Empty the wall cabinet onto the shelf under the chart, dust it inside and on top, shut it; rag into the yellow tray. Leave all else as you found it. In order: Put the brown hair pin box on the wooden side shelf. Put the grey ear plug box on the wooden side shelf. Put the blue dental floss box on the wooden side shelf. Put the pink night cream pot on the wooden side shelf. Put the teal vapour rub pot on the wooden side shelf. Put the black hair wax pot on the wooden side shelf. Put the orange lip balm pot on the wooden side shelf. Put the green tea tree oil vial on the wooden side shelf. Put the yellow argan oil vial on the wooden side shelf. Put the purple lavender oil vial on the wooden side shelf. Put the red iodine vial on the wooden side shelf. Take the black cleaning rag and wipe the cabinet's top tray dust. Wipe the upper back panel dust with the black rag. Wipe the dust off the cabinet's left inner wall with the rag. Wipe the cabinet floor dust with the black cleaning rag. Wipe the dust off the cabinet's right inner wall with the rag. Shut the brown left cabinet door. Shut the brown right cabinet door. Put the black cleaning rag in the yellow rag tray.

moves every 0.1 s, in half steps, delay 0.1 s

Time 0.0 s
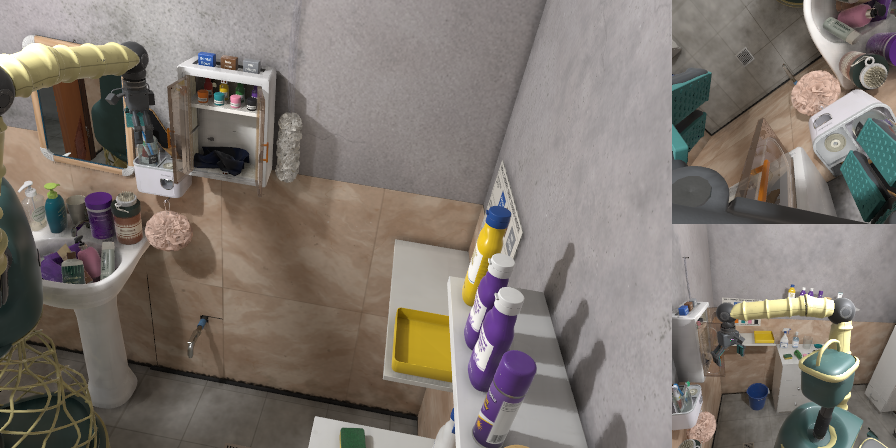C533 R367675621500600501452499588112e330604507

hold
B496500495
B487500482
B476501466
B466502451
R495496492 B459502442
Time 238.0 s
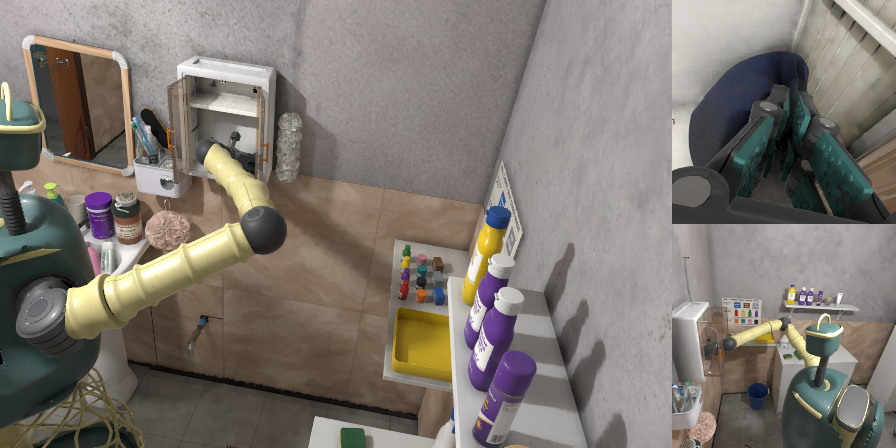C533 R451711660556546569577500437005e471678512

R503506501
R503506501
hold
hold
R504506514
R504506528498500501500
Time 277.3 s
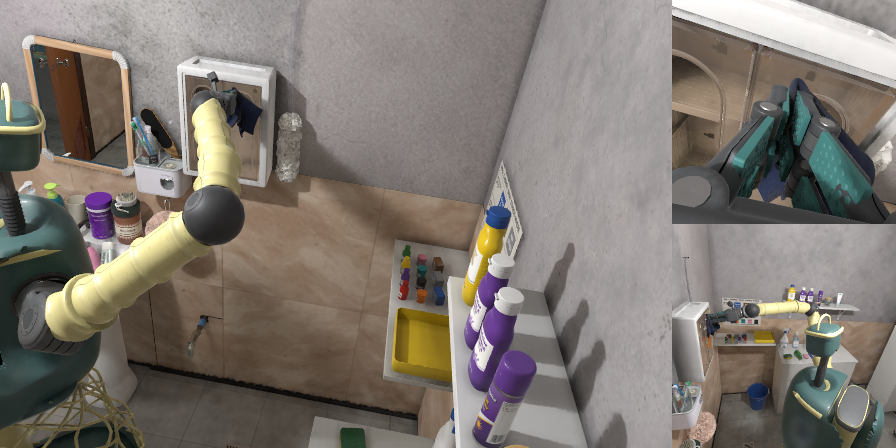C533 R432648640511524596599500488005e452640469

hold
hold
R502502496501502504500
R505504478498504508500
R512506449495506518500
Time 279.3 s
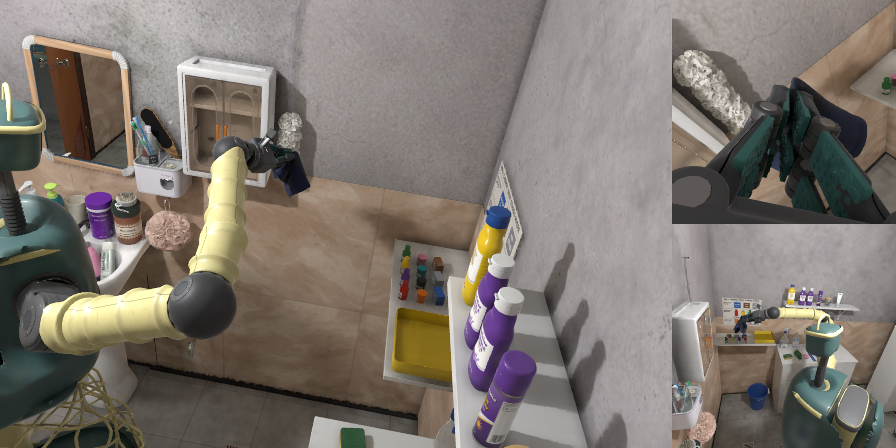C533 R480668587553538576547561436005e454659425

R574530452504532521500
R575530451504532521500
R575530451504534521500
R575530453504534521500
R575530453506534520500
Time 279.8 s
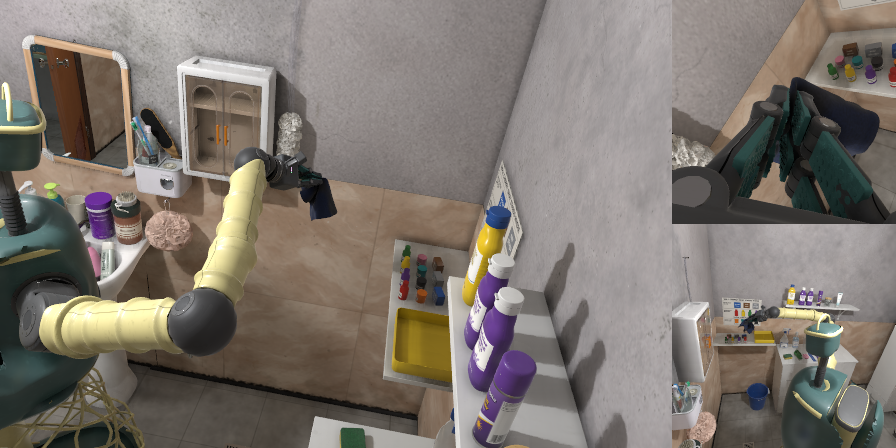C533 R500676573565547560513571431005e455664420

R575530451506534520500e510520493
R575530451504532521500
R576530452504532521500
R572530453506532520500
R571530451506532520500
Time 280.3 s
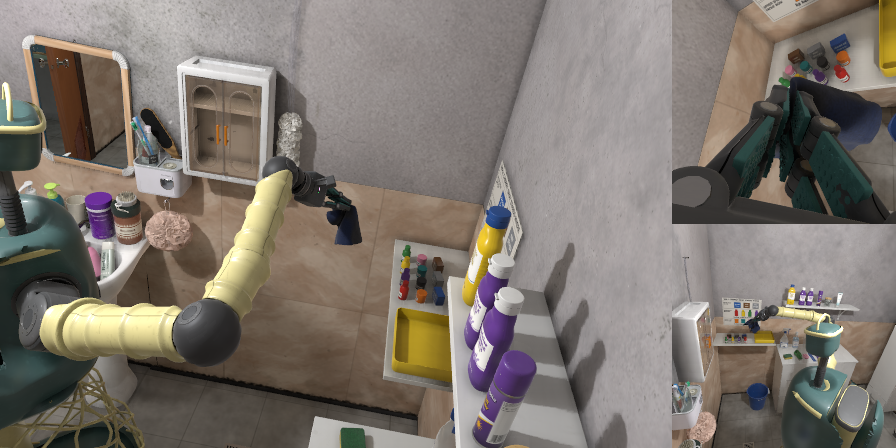C533 R521685559570557542478574436005e457669419

R574530452504534521500
R574530452504532521500
R574528452504532521500
R574528452506534520500
R572530453506532520500
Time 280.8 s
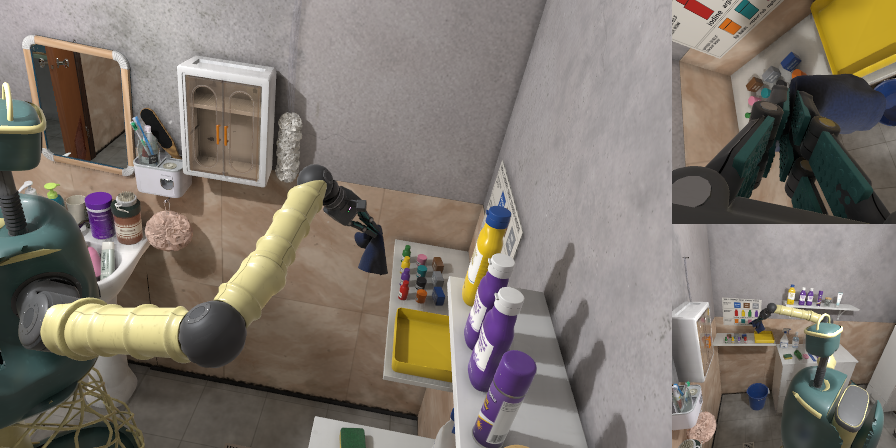C533 R541693545568570525446569451005e459671420

R572530453506532520500
R572528453506532520500
R571530451504532521500
R572528453503532519500
R570530454505532518500
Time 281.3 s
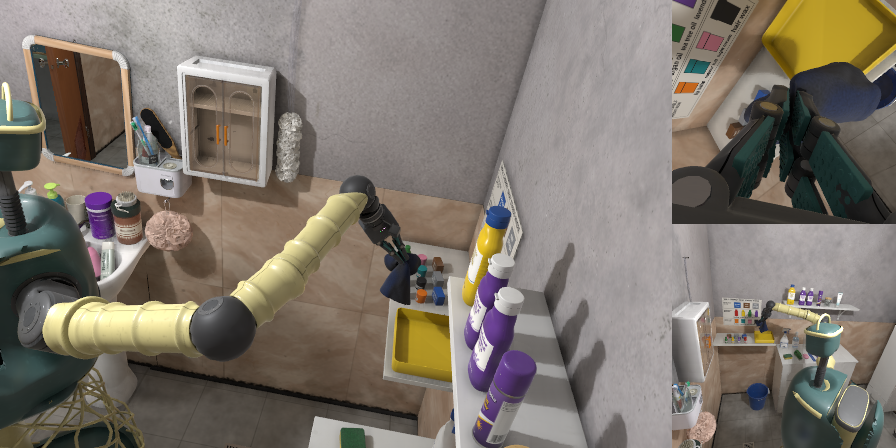C533 R562702531557581510422558475005e463673426

R570540454505532518500
R567554456505530518500
R556574465504524514500
R542592477504516509500e523538513
R526602488501508504500e520544501
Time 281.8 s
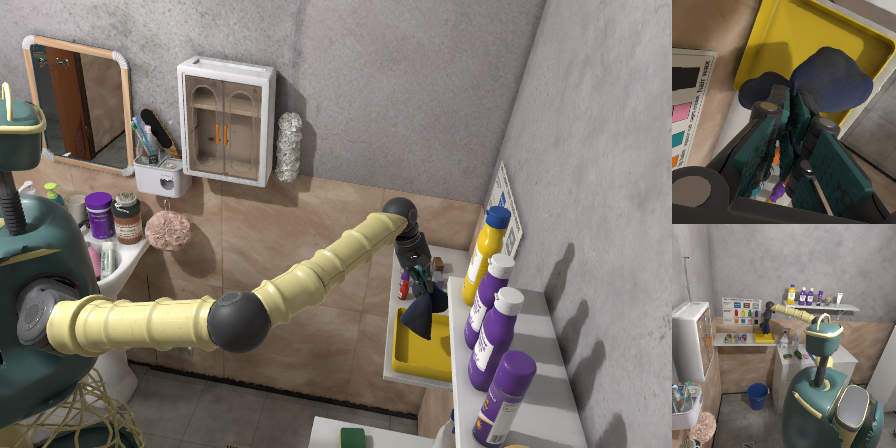C533 R579718520544590500410544499005e469677434

R515604497
R514598503
R518594502
R527588501
R533584500502500499515
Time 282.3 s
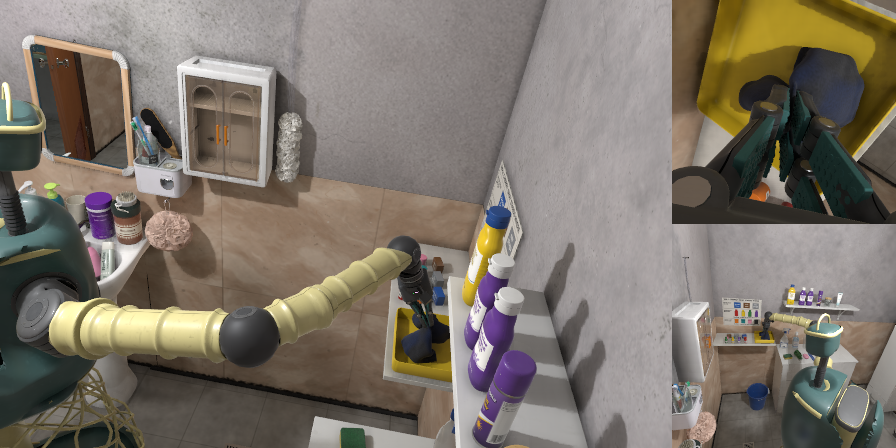C533 R585745519543590499410543501005e474687436

R534576501502500499503
R534564501502500499515
R533550502
R530536502500500500518
R520526501
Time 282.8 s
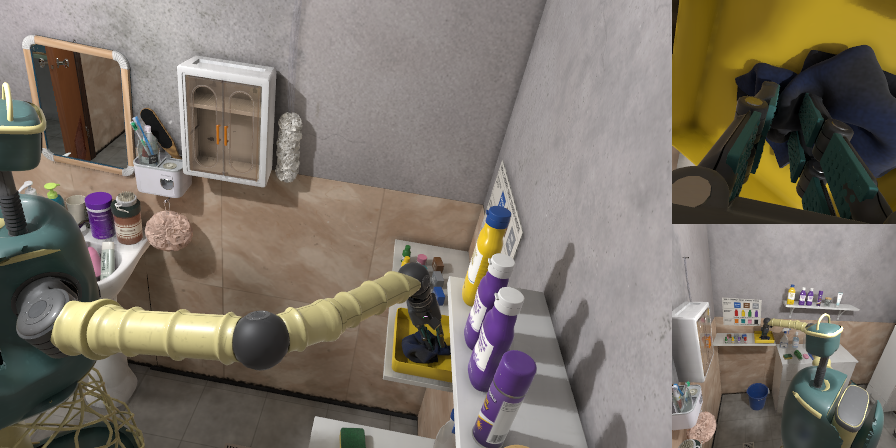C533 R595764519543590500410543501025e478695442

R510524501
R506520501
hold
R504516499
hold
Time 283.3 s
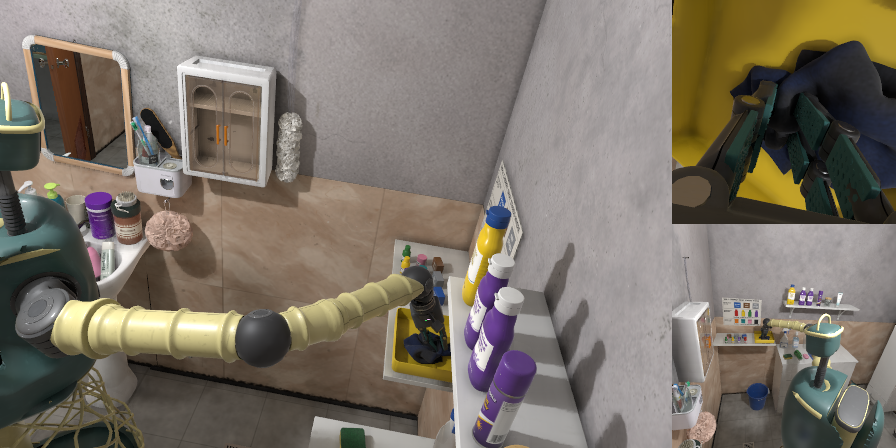C533 R597766519543590500410543501024e480697445

hold
hold
hold
R511508498500500500517
R521506498500500500540
